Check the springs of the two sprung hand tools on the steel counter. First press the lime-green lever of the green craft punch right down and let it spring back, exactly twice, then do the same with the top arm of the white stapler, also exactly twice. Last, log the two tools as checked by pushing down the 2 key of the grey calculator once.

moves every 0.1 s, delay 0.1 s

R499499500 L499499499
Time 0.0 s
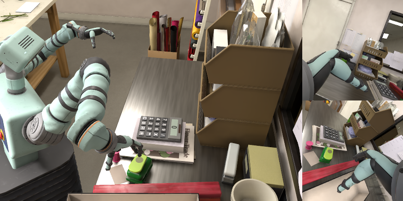C539 R480674401500600500582500558081t513490603i518589604m503590605e457634455 L447673575549525417415532459081t513510603i518411604m503411605e351716621

Rt506503501i500503499m500501500
Rt531522501i501508497m500508499
R498498499t549548489i503521488m500519496 L498498500
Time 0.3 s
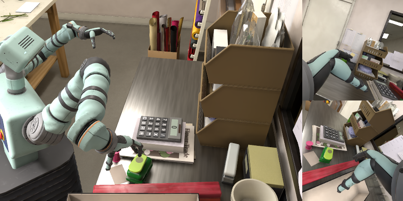C539 R480674401500600500582500558081t514490603i518589604m503590605e457634455 L447673575549525416414531459081t513510603i518411604m503411605e351716621

Rt544570472i504527481m500530487
Rt512577460i504524481m500529483
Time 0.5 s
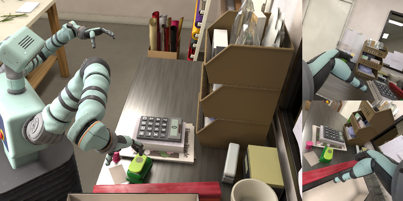C539 R480674401500600500582500558078t540506604i519596601m503598605e457634455 L447673575549525416414531459081t513510603i518411604m503411605e351716621

Rt489558466i502515486m500517489
Rt484531481i501503497m500508493
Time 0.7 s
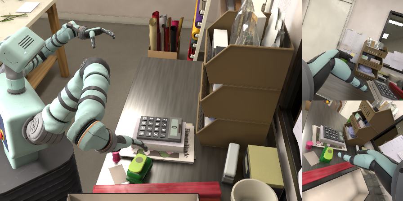C539 R480674401500600500582500558050t567554582i521615588m503618595e457634455 L447673575549525416414532459081t513510603i518411604m503411605e351716621

Rt489510495i499497503
Rt496495505i494477518m500480512
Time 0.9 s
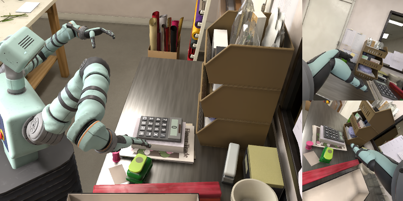C539 R480674401500600500582500558028t554582565i522620583m503625590e457634455 L447673575549525416414531459081t513510603i518411604m503411605e351716621

Rt492482511i492450524m500440514
Rt484470510i493432518m501416486
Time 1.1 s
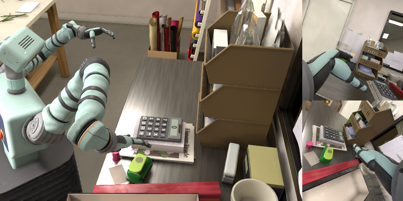C539 R480674401500600500582500558022t550584565i521614589m503622591e457634455 L447673575549525416414531459081t513510603i518411604m503411605e351716621

Rt474462500i497445507m502432463
Rt476468496m502467460
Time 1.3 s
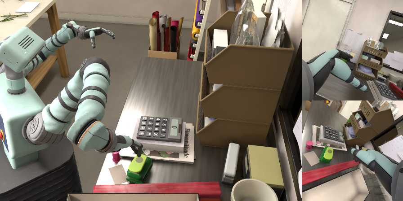C539 R480674401500600500582500558000t543570574i514577607m503570603e457634455 L447673575549525416414531459081t513510603i518411604m503411605e351716621

Rt484479494
Rt491490496i500497499
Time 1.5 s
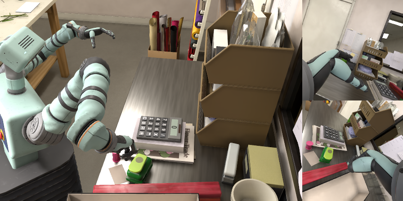C539 R480674401500600500582500558000t527548572i514548607m505538570e457634455 L447673575549525416414531459081t513510603i518411604m503411605e351716621

Rt496497497i500497499m500499498
R500502502501499499500t497498498i500495499
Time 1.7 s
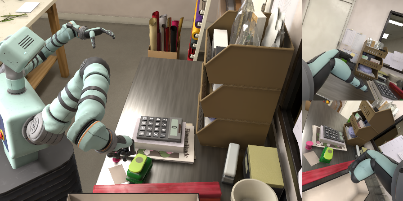C539 R480674401500600500582500558000t520539569i514545606m505537564e457634455 L447673575549525416414531459081t513510603i518411604m503411605e351716621

R504512510504496495500t499499499i500498499
R508527523509493489500i500499500e495496506
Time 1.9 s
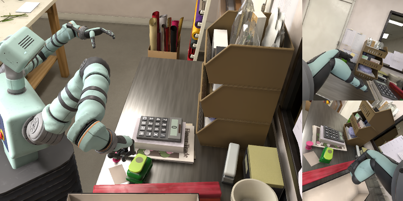C539 R480675401500600500581499558000t519538568i514541605m505537563e457634455 L447673575549525416414531459081t513510603i518411604m503411605e351716621

R511539537512491485500e489492508
R510542548513492484500i500499500e489493510
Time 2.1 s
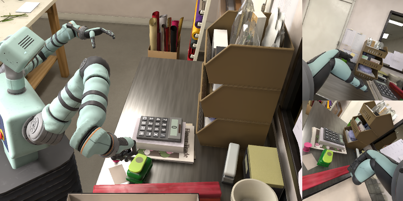C539 R483681406508599507577489562000t518537567i514540605m505536563e456634456 L447673575549525416414531459081t513510603i518411604m503411605e351716621

R505538550512494487500i500499500e490494510
R500527541508496492500e491495508
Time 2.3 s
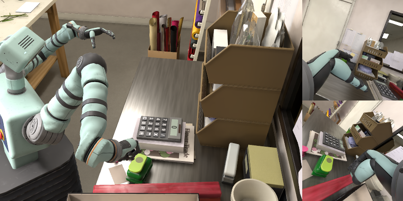C539 R486691417520596518571473565000t518537567i514541605m505536563e453632459 L447673575549525416414531459081t513510603i518411604m503411605e351716621

R498513523504498496500e495497505
R498503507502500499500e498499502
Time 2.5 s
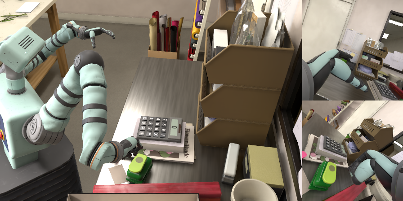C539 R487698427526594524567465565000t518537567i514540605m505536563e451631460 L447673576549525416414531459081t513510603i518411604m503411605e351716621

hold
hold
